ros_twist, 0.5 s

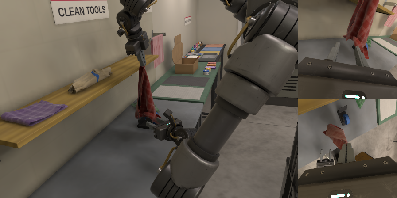R 535 -103 417, -1 -38 -92, -12 -92 38, 2. L 461 -3 184, 84 -54 -10, -54 -84 0, 44. Base. Camera 128 759 637, 38 -84 -38, -92 -38 -8

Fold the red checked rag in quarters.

right_twist: {linear: {x: 0.000, y: 0.000, z: 0.000}, angular: {x: 0.00, y: 0.00, z: 0.00}}
right_gripper: {position: 0.000}
left_twist: {linear: {x: 0.000, y: 0.000, z: 0.000}, angular: {x: 0.00, y: 0.00, z: 0.00}}
left_gripper: {position: 0.044}
cmd_vel: {linear: {x: 0.000, y: 0.000}, angular: {z: 0.000}}
